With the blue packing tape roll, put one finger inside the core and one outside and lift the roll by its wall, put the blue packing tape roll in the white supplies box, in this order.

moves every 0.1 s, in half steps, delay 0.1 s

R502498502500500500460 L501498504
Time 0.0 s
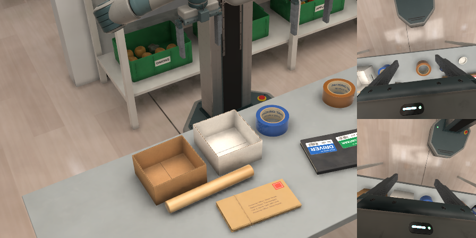C541 R504755634500600500588500548128e430725651 L599750652500600500588500548128e667686703

R511500495500502500460
R527506482500506500460
R548512464500516500460e544502462
R568520447500526500461e558492452
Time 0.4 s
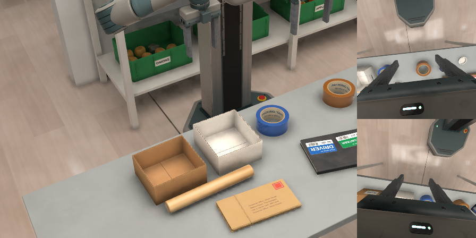C541 R509757629500600501590500543048e433726647 L599750652500600500588500548128e668686703

R582522435500534500500e562480448
R591526428498538500500e571472446
R594526425498540500500e574464450 Le498502498
R594526425496540499500e580468451
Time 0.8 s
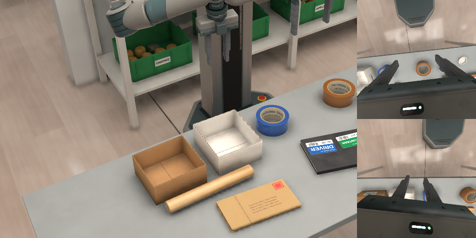C541 R522761618500600501597500525048e445722638 L599750652500600500588500548128e667686703

R594526425496540499500e584482451
R594528423496540499500
R594536425498540498500 L500498502
R591546428498540498500
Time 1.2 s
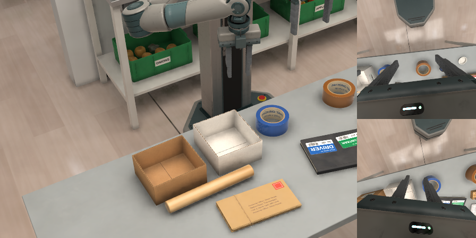C541 R540767603500600501600500498048e460720630 L599750652500600500588500548128e667686703

R580562437498540500500
R566576447498538500500
R548578462496534499500
R529574480496524499500
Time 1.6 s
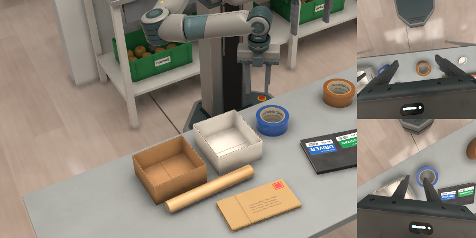C541 R551780594499600501597501476048e473725625 L599750652500600500588500548128e667685703

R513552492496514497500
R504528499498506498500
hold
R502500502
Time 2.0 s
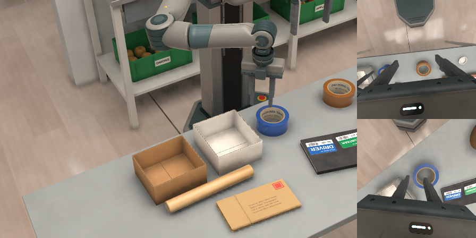C541 R552785593500600500596500472048e474728625 L599750652500600500588500548128e667685703

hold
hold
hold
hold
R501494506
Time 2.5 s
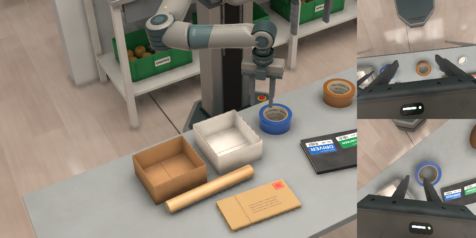C541 R552785593500600500596500472048e473729625 L599750652500600500588500548128e667685703

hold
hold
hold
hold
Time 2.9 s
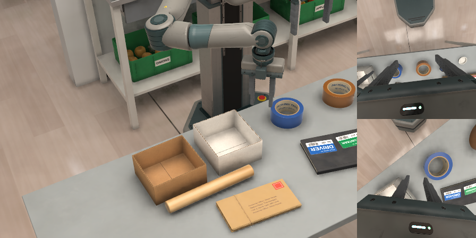C541 R552785594500600500596500472048e473728625 L599750652500600500588500548128e667685703

R503498505
R516498514
R532498527
R551498540
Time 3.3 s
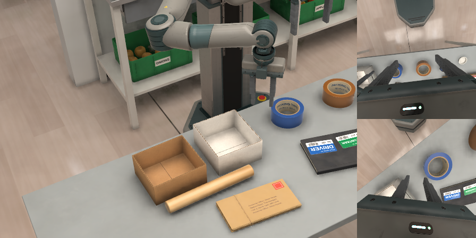C541 R554785595500600500596500472048e475729625 L599750652500600500588500548128e667685703

R562502545
R556528543500502502500
R543558535
R523576520
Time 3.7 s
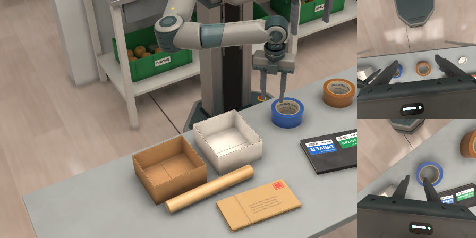C541 R564791602499600500596501472048e482731623 L599750652500600500588500548128e667685703

R511576510
R501566504
R499552504
R500534502
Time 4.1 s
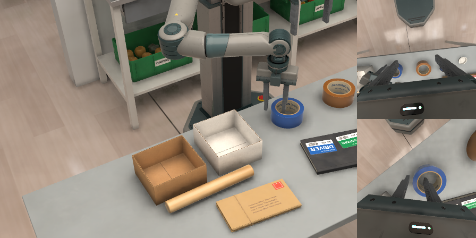C541 R565802603499600500596501472048e483737624 L599750652500600500588500548128e667685703

R502520502
hold
hold
hold
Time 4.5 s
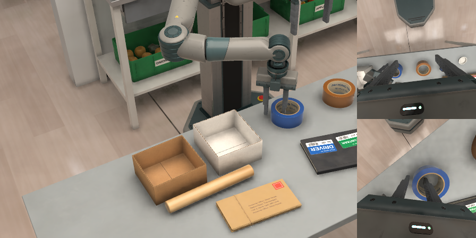C541 R565805603499600500596501472048e483739624 L599750652500600500588500548128e667685703

R499498504500498500460
R499498504500500500460
R500498502500500500466
hold
hold
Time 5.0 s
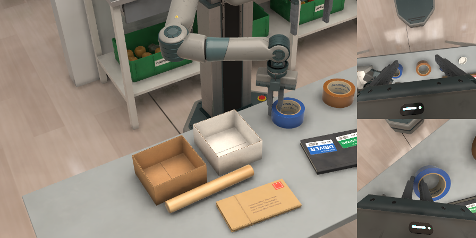C541 R565805603500600500596500472018e483739624 L599750652500600500588500548128e667685703

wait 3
R501474504
R499446504
R500408502
R494386497500504500500
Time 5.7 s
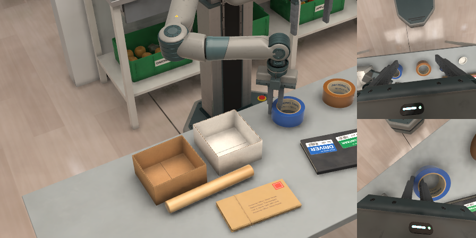C541 R564798603499600500596501472018e483736624 L599750652500600500588500548128e667685703

R476378484500508500500e488440496
R452386467500512500500e471442502
R423416446500514500500e450454509
R405450434500516500500
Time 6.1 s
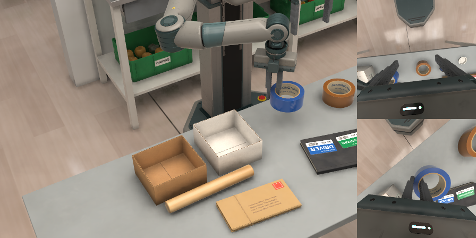C541 R559780599500600500595501467018e478725624 L599750652500600500588500548128e667685703

R392480426500516500500
R388492421498516500500
R386498421498516500500
R388502421498514500500
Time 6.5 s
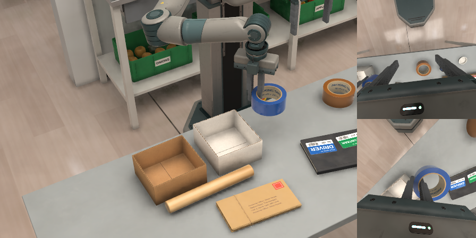C541 R541777585500600501591501458018e467724627 L599750652500600500588500548128e667686703

R392502424498514500500
R397502427498514500500
R410500438498512502500
R430498453498508502500
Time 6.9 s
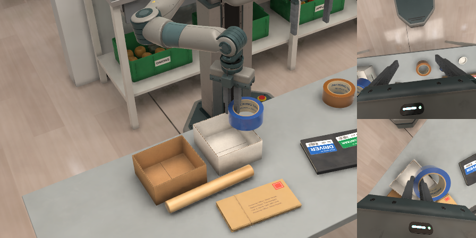C541 R520778570500600501587500450018e461724630 L599750652500600500588500548128e667686703

R457496474
hold
hold
hold
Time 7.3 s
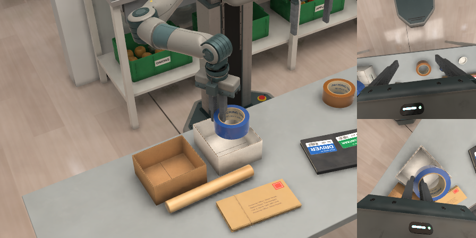C541 R515778567499600500586501449018e460724630 L599750652500600500588500548128e667686703

R502496502
R500500502
R496516501498500498500
R493536503
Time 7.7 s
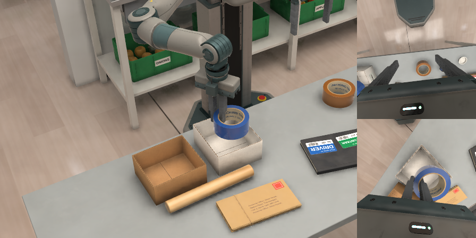C541 R514779567499600500586501449018e459724630 L599750652500600500588500548128e667686703

R493560503
R496578501
R498586502
R500582502
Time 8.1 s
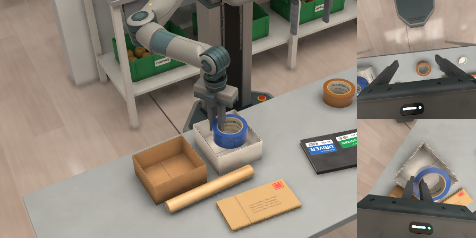C541 R513792566500600500586500449018e458729631 L599750652500600500588500548128e667686703

R502568502498500498500
R502552502
R501534504
R499518504
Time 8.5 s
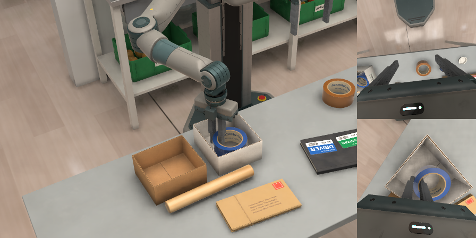C541 R513803566501600500586499449018e458734632 L599750652500600500588500548128e667686703

R499506504
hold
R502498502
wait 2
R502500502500500500516
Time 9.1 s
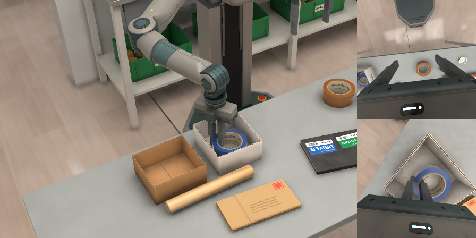C541 R513804566501600500586499448018e458734632 L599750652500600500588500548128e667686703

hold
hold
hold
R499484504
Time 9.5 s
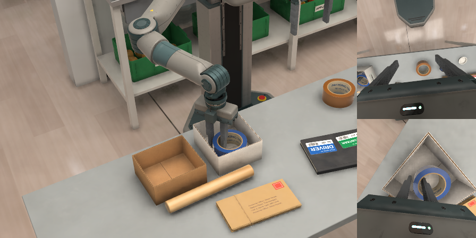C541 R514804566501600500586499449034e458734632 L599750652500600500588500548128e667686703

R499464504e505480495
R500436502
R502410502
R501390504
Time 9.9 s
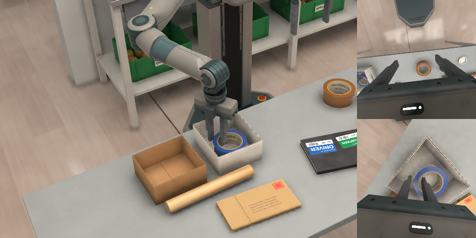C541 R513796566501600500586499448034e457730632 L599750652500600500588500548128e667686703

R501378510
R499380522
R499386538
R499404548500500500540
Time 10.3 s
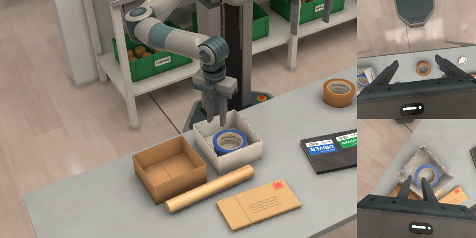C541 R513775569501600499586499448034e456723632 L599750652500600500588500548128e667686703

R498424552500500500540
R498450542502500500540
R498474526502500500540
R502490512502500500539
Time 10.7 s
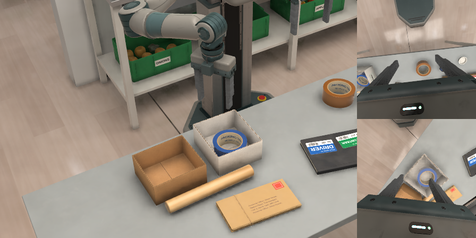C541 R513765576501600499586499449126e453719634 L599750652500600500588500548128e667686703

hold
hold
hold
hold
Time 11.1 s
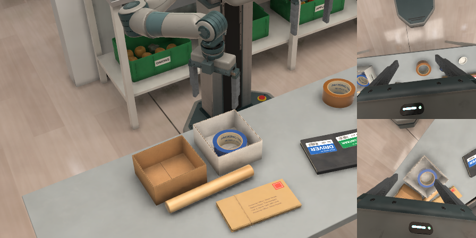C541 R513765576501600500586499448128e453719634 L599750652500600500588500548128e667686703

hold
hold
hold
hold
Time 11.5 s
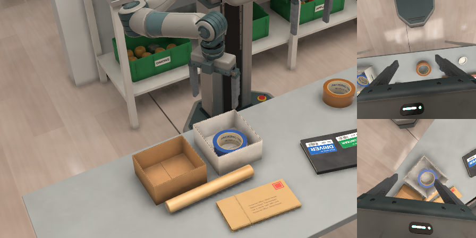C541 R513765576501600500586499448128e453719634 L599750652500600500588500548128e667686703

hold
hold
hold
hold
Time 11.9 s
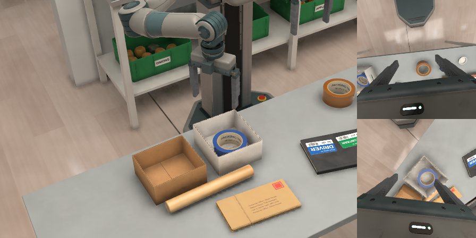C541 R513765576501600500586499448128e453719634 L599750652500600500588500548128e667686703

done
